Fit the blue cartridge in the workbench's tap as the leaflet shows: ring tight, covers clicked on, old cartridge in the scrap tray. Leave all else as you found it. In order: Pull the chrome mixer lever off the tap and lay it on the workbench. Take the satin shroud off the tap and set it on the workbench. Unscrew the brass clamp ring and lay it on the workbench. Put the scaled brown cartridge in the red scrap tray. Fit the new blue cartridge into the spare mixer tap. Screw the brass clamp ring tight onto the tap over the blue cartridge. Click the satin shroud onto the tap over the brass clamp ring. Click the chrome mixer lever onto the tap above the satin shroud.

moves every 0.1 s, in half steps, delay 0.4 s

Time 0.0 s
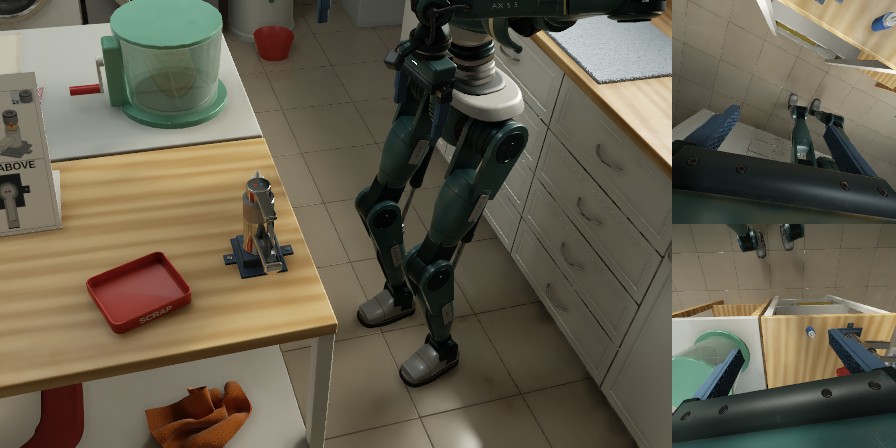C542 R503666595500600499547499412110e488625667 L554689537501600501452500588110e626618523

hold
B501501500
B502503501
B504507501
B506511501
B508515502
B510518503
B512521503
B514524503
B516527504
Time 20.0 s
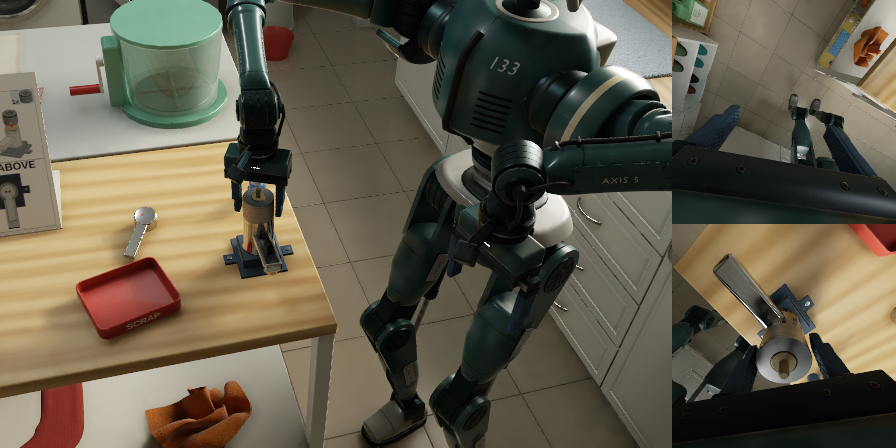C542 R484728514500600500401500515060e477649585 L568689427501600501444500583110e640618420

R500480500
R498458501
R498432501500502500500
R500414500502504499500
R497404500502510499500
R491408501501514502500
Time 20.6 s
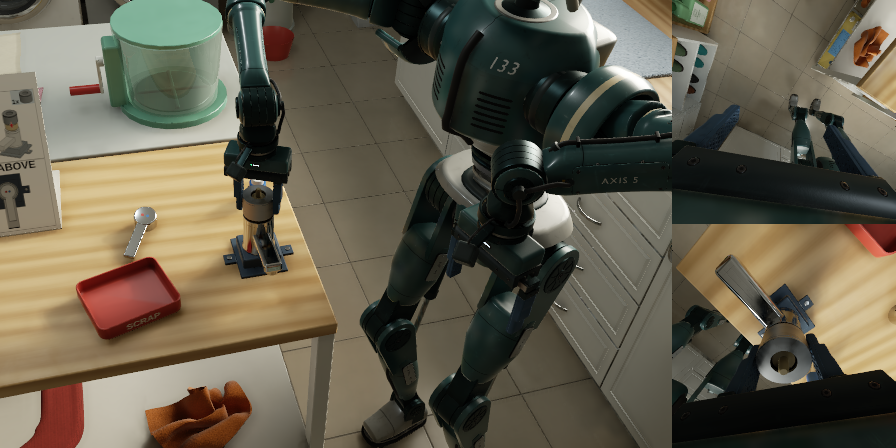C542 R484726514500600500401500514056e477648585 L567689427501600501444500583110e640618420

R477442506501514502500e508472511
R462484512500512500500e505490514
R439530518500514500500
R423564523500518500500
R412584528500522500500
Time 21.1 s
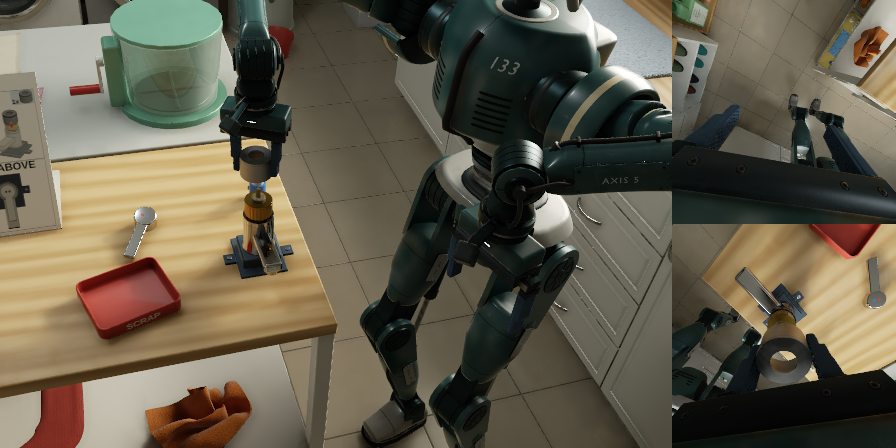C542 R483703515499600500402500522056e479640589 L568689427501600501444500583110e640618420

R409590528500522500500
R418596526501522502500
R432604521500522503500
R458614513500522503500e494546482
R479620505498522501500e495550469
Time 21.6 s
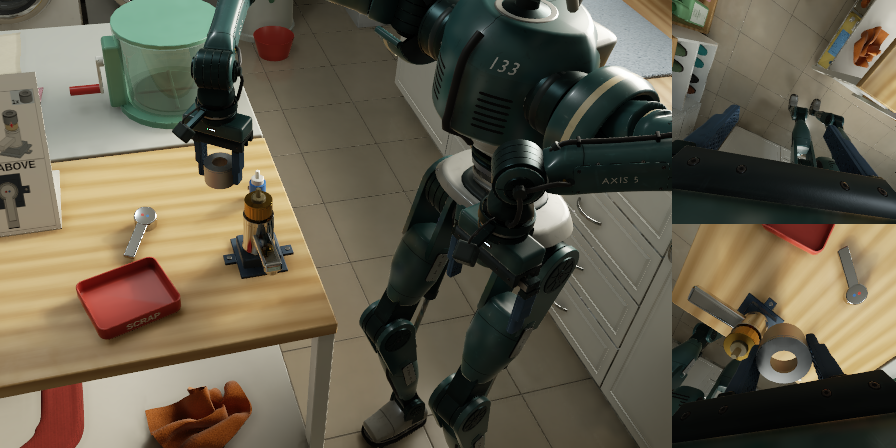C542 R464716520501600500407501537056e478644592 L567689427501600501444500583110e640618420

R494608499498518501500
R502588499498514501500
R502556499
R502532499
hold
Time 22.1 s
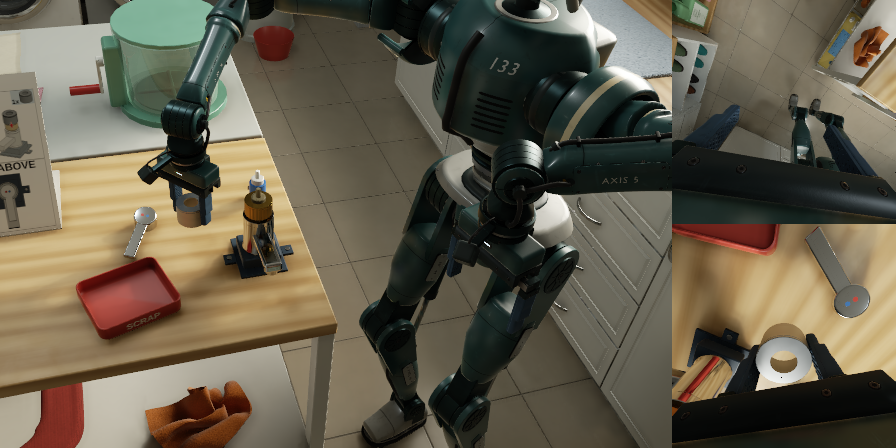C542 R451745524501600500417500555056e477657588 L568689427501600501444500583110e640618420

R500504500
R500502500
hold
R500502500500500500512
hold
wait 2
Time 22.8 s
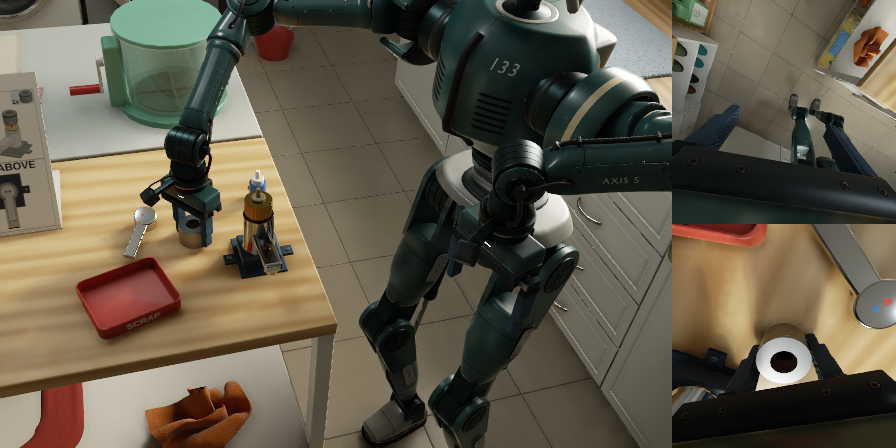C542 R452755524500600500419500559056e476664585 L568689427501600501444500583110e640619420

hold
hold
R500468500500514500500
R502434499500532500500
R508406497501554502500
R520394493503570500500
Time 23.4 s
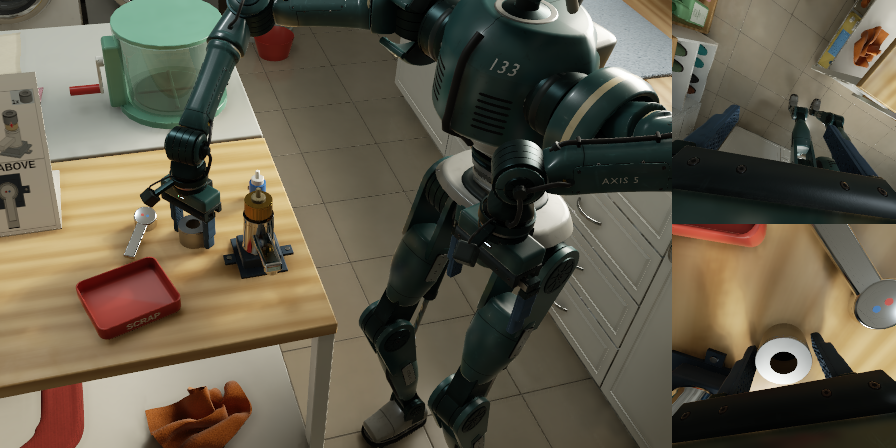C542 R452756524500600500419500559068e476664585 L568689427501600501444500583110e640619420

R536390489500580500500e505440521
R552396483500582500500
R569408480500582500500
R583422475502580499500
R586438473502576499500
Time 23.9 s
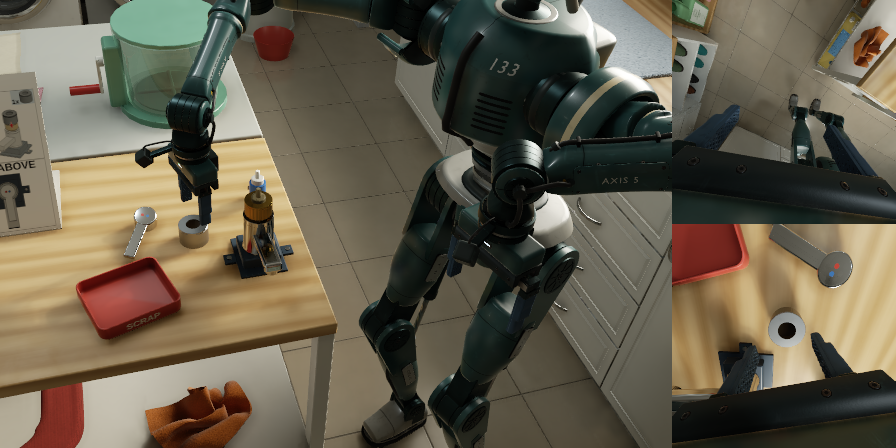C542 R454735523499600500451500587068e477655589 L568689427501600501444500583110e640619420

R584456473500568500500
R568488479499558498500e501482477
R548520485499548498500e498494477
R529552492500546497500
R515568497502546499500
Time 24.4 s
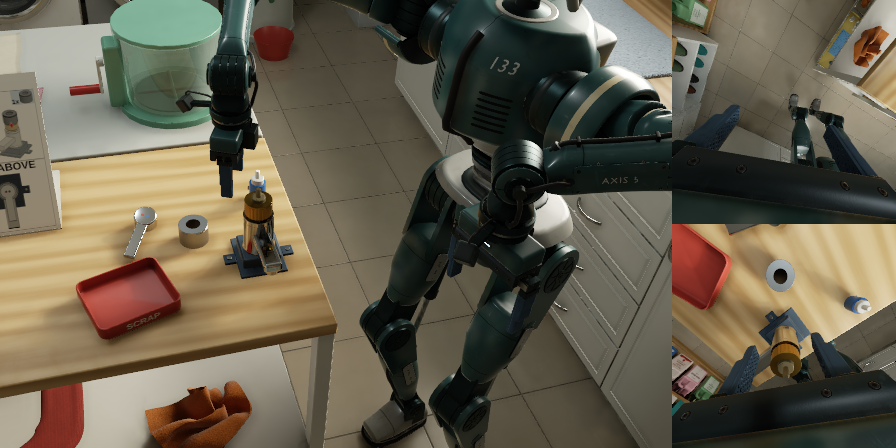C542 R474714517499600500521500598068e478643591 L568689427501600501444500583110e640618420

R504562499500536500500
R502544499498520501500
R500524500
hold
R500500500
